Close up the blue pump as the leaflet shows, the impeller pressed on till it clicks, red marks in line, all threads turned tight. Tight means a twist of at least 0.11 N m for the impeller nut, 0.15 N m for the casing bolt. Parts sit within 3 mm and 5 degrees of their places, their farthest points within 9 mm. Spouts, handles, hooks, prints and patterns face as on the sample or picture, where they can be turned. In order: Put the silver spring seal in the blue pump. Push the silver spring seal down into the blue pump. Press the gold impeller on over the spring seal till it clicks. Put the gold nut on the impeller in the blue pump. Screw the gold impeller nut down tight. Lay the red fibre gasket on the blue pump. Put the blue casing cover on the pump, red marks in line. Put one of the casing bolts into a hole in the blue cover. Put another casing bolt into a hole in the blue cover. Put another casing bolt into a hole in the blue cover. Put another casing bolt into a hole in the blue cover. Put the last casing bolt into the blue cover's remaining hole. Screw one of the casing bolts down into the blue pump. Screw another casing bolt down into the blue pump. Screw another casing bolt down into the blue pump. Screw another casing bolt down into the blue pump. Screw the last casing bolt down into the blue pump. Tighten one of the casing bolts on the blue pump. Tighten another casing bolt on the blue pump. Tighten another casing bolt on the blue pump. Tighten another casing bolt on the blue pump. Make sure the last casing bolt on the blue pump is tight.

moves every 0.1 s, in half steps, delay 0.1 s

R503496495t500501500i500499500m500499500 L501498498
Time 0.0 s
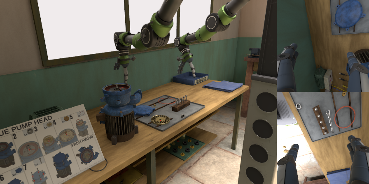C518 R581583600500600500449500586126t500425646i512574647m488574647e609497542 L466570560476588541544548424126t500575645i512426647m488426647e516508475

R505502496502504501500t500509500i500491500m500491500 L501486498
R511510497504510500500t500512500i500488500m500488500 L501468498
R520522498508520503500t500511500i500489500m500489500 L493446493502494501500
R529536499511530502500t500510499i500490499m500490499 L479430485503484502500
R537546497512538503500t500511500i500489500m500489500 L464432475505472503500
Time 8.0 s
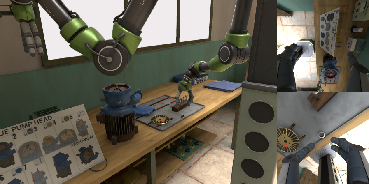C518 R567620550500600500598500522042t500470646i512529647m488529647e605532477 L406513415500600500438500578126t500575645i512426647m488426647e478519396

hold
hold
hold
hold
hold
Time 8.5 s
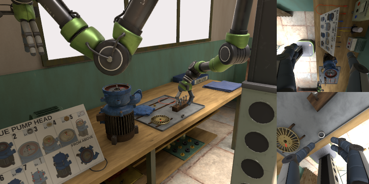C518 R567620551500600500598500522042t500470646i512529647m488529647e605532477 L408513416500600500438500578126t500575645i512426647m488426647e478519396

R499508497500506500500
R498520499500512500500
R497538501500522500500
R496552500500530500500
R494562501500536500500
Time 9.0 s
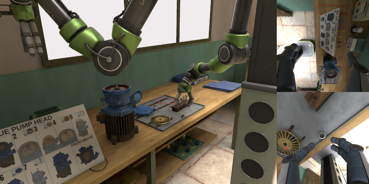C518 R566625551500600500599500512042t500470646i512529647m488529647e605532478 L407513415500600500438500578126t500575645i512426647m488426647e478519396

R493564500502536501500
R494562499502530501500
R497558498502524501500
R500548500
R500538500
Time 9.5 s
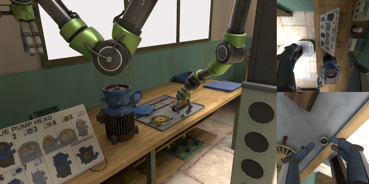C518 R565638551500600500600500491042t500470646i512529647m488529647e603531483 L407513415500600500438500578126t500575645i512426647m488426647e478519396

R503522499
hold
hold
hold
R504504498t500504500i500497500
R504506498t500505500i500496500
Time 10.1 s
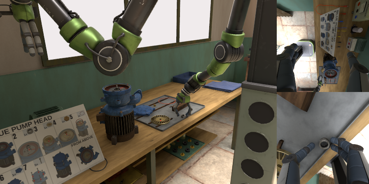C518 R565641551500600500600500490040t500471646i512527646m488529646e603531485 L407513415500600500438500578126t500575645i512426647m488426647e478519396

R504506498t500505500i500496500
R503504499500500500500t500505500i500496500
Rt500505500i500496500
Rt500505500i500496500
Rt500505500i500496500
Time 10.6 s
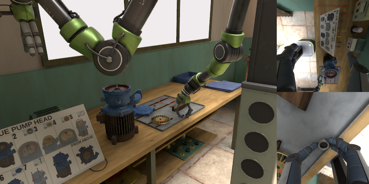C518 R565642551500600500600500490030t500479646i512521646m488529647e602531486 L407513416500600500438500578126t500575645i512426647m488426647e478519396

Rt500505500i500496500
Rt500504499i500498500m500497500
Rt500509496i500493497m500491498
Rt500515493i500487495m500486496
R501496498i500486495
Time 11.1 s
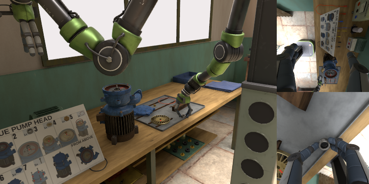C518 R566642551500600500600500490023t500484644i512521646m488527646e602531486 L407513415500600500438500578126t500575645i512426647m488426647e478519396

R500488500t500513495i500484495m500487497
R500478500t500512496
R500466500i500483495
R501462498i500482494
R501464498t500509497i500485495m500494499
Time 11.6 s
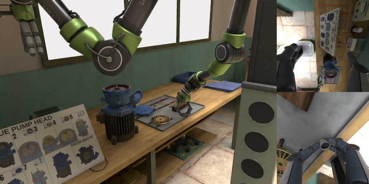C518 R565637551500600500600500490020t500484644i512520646m488523646e604531482 L407513415500600500438500578126t500575645i512426647m488426647e478519396

R504474498t500508497i500488496m500497499
R503484499
hold
hold
hold
